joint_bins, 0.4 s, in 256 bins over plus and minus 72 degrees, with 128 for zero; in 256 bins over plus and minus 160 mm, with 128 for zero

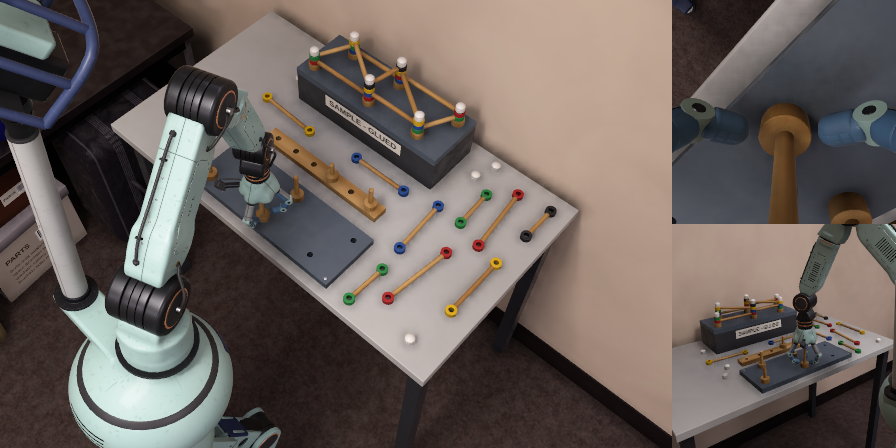R joints -22 32 120 -8 22 11, 371 155 42, -1 -1 -100, 95 30 -1, 46, tips 0 -31 133, 26 15 132, -27 15 132. Torso joints 288. Base. Camera -245 -716 1576, 39 39 -83, 70 -71 -1

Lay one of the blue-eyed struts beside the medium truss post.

135 117 122 133 143 119 83 128 129 127 128 128 128 129 128 128 128 128 128 128
